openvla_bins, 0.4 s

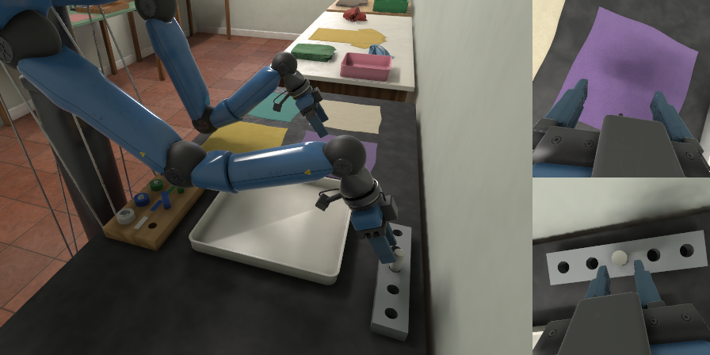R 241 142 698, 47 80 38, -31 55 -78, 37. L 179 -165 1108, 57 72 41, -14 57 -81, 92. Base. Camera 594, 0 -82 -58

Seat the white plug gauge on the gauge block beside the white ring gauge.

144 139 129 128 128 128 100 128 128 128 128 128 128 250 128 128 128
